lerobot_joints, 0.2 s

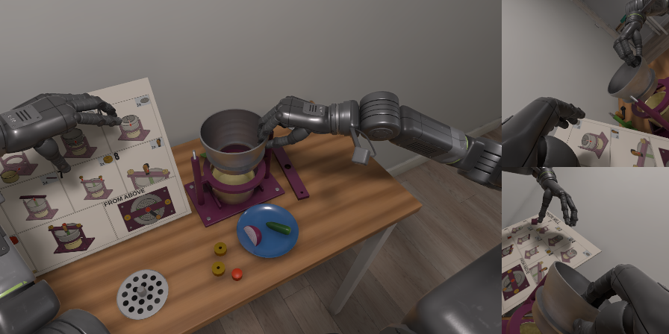R joints 49 32 -49 119 38 -45 21, 490 22 187, 40 46 -79, 52 60 61, 0, tips 15 38 124, 23 52 125, 8 51 126, -10 43 56, -22 42 51. L joints 61 42 -7 68 98 -95 -67, 563 334 259, 32 -39 -87, -18 87 -45, 96, tips 15 12 123, 21 -106 124, 4 -106 125, -13 -107 122, -28 -104 102. Torso joints 266. Base. Camera 73 301 666, 57 -34 -75, -48 -87 2
{"right_j1.pos": 48.7, "right_j2.pos": 32.2, "right_j3.pos": -48.9, "right_j4.pos": 118.8, "right_j5.pos": 38.0, "right_j6.pos": -44.8, "right_j7.pos": 21.0, "right_grip.pos": 0, "right_thumb_x.pos": 15.1, "right_thumb_y.pos": 37.5, "right_thumb_z.pos": 124.1, "right_index_x.pos": 23.3, "right_index_y.pos": 52.4, "right_index_z.pos": 124.9, "right_middle_x.pos": 7.9, "right_middle_y.pos": 50.5, "right_middle_z.pos": 125.5, "right_ring_x.pos": -9.9, "right_ring_y.pos": 42.9, "right_ring_z.pos": 55.7, "right_little_x.pos": -21.8, "right_little_y.pos": 41.6, "right_little_z.pos": 51.3, "left_j1.pos": 60.6, "left_j2.pos": 41.9, "left_j3.pos": -7.5, "left_j4.pos": 67.5, "left_j5.pos": 98.0, "left_j6.pos": -95.0, "left_j7.pos": -67.3, "left_grip.pos": 100, "left_thumb_x.pos": 15.0, "left_thumb_y.pos": 12.0, "left_thumb_z.pos": 123.1, "left_index_x.pos": 21.1, "left_index_y.pos": -105.6, "left_index_z.pos": 124.2, "left_middle_x.pos": 4.0, "left_middle_y.pos": -106.2, "left_middle_z.pos": 125.3, "left_ring_x.pos": -12.6, "left_ring_y.pos": -106.9, "left_ring_z.pos": 121.5, "left_little_x.pos": -28.1, "left_little_y.pos": -104.4, "left_little_z.pos": 102.2, "t1.pos": 266.0, "forward.pos": 0.0, "left.pos": 0.0, "turn_left.pos": 0.0}

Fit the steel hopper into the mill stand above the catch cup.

{"right_j1.pos": 46.8, "right_j2.pos": 32.3, "right_j3.pos": -49.5, "right_j4.pos": 117.7, "right_j5.pos": 36.9, "right_j6.pos": -42.4, "right_j7.pos": 20.1, "right_grip.pos": 0, "right_thumb_x.pos": 16.0, "right_thumb_y.pos": 53.6, "right_thumb_z.pos": 118.1, "right_index_x.pos": 22.4, "right_index_y.pos": 48.1, "right_index_z.pos": 123.4, "right_middle_x.pos": 5.3, "right_middle_y.pos": 42.8, "right_middle_z.pos": 121.6, "right_ring_x.pos": -10.1, "right_ring_y.pos": 42.8, "right_ring_z.pos": 55.6, "right_little_x.pos": -21.4, "right_little_y.pos": 41.6, "right_little_z.pos": 51.4, "left_j1.pos": 60.6, "left_j2.pos": 41.9, "left_j3.pos": -7.5, "left_j4.pos": 67.5, "left_j5.pos": 98.0, "left_j6.pos": -95.0, "left_j7.pos": -67.3, "left_grip.pos": 100, "left_thumb_x.pos": 15.0, "left_thumb_y.pos": 11.9, "left_thumb_z.pos": 123.1, "left_index_x.pos": 21.1, "left_index_y.pos": -105.6, "left_index_z.pos": 124.2, "left_middle_x.pos": 4.0, "left_middle_y.pos": -106.2, "left_middle_z.pos": 125.3, "left_ring_x.pos": -12.6, "left_ring_y.pos": -106.9, "left_ring_z.pos": 121.5, "left_little_x.pos": -28.1, "left_little_y.pos": -104.4, "left_little_z.pos": 102.2, "t1.pos": 266.1, "forward.pos": 0.0, "left.pos": -0.1, "turn_left.pos": 0.0}
